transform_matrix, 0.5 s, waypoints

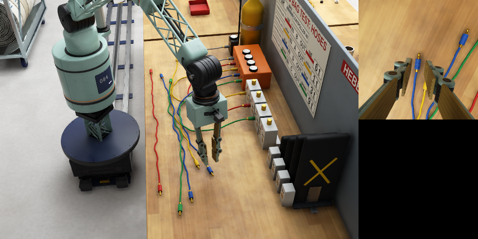R 972 -387 883, 11 -8 -99, -61 -79 0, 28. Base. Camera 1419 -1261 1895, -41 64 -65, 86 51 -4
matrix: 0.782 -0.613 0.111 0.972 -0.608 -0.790 -0.082 -0.387 0.138 -0.003 -0.990 0.883; gripper: 0.028
base: 0.000 0.000 0.000

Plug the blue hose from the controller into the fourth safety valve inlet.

matrix: 0.784 -0.611 0.111 0.966 -0.605 -0.792 -0.088 -0.381 0.142 0.001 -0.990 0.828
